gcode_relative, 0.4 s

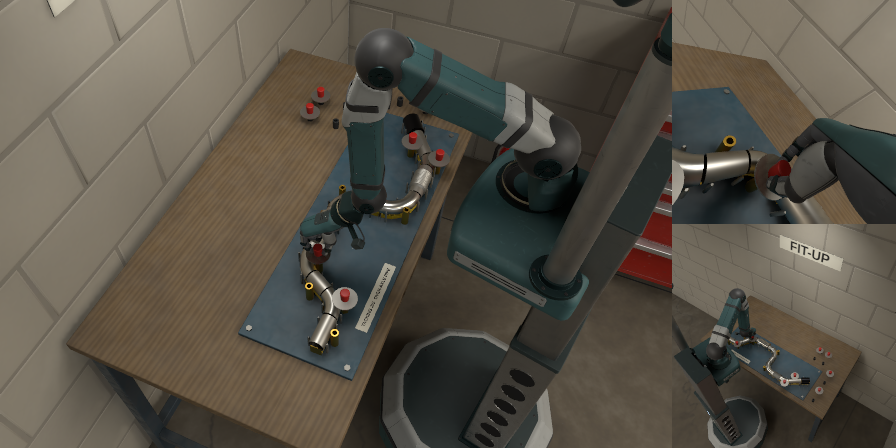R 441 195 953, -1 0 -100, 91 42 0, 8, tips 15 31 124, 15 61 125, 7 45 63. Base. Camera -69 853 2162, 34 -49 -80, -82 -57 0

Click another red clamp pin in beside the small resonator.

G91 G1 X-0.2 Y0.4 Z-3.2 A0.0 B0.0 C0.0 S0.0
